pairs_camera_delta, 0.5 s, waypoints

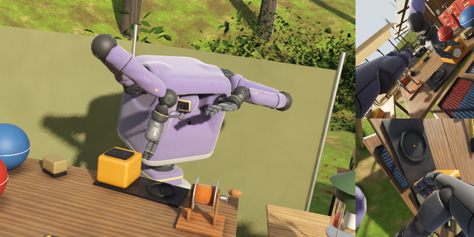R -105 104 1454, -37 58 73, -20 71 -67, 83, tips 17 -11 104, 26 92 107, 7 92 107. L 153 24 1534, -36 92 -14, 44 30 85, 26, tips 51 -88 63, 26 -130 84, 7 -130 84. Camera 617, 12 -96 -27

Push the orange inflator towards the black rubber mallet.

R: position x=-13 y=+4 z=-22 rotation rx=+0.0 ry=+0.0 rz=+0.0 thumb thumb_x=+0 thumb_y=-1 thumb_z=+0 index index_x=+0 index_y=+0 index_z=-1 middle middle_x=+0 middle_y=+1 middle_z=-1 | L: position x=+0 y=+0 z=+0 rotation rx=+0.0 ry=+0.0 rz=+0.0 grip=-1 thumb thumb_x=+0 thumb_y=+0 thumb_z=+0 index index_x=+0 index_y=+0 index_z=+0 middle middle_x=+0 middle_y=+0 middle_z=+0
